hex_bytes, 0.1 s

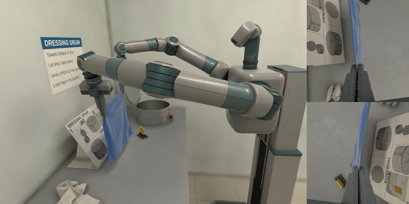R -202 287 1128, -2 98 -19, -99 0 14, 2. L -248 313 841, 4 95 31, 99 0 -13, 3. Base. Camera 667, -1 31 95, 100 4 0

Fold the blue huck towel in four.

7E980C807800800800FF380D7FD802800800800F68800801802
